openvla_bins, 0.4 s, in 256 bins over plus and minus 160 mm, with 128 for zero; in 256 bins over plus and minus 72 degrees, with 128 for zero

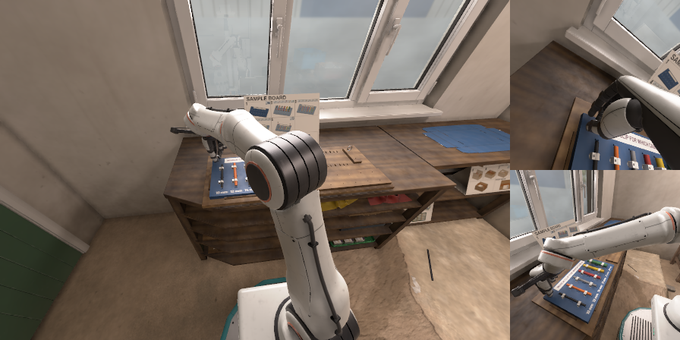R -194 -67 837, -1 74 67, 8 -67 74, 7, tips 20 53 178, 30 84 178, 5 77 175, -14 57 94, -31 56 84. Base. Head -7 42. Camera 577, 0 -74 -67

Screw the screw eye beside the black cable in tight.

129 125 130 128 169 165 0 128 128 128 128 128 128 128 128 128 128 128 128 128 128 128 128 128 128 128 128
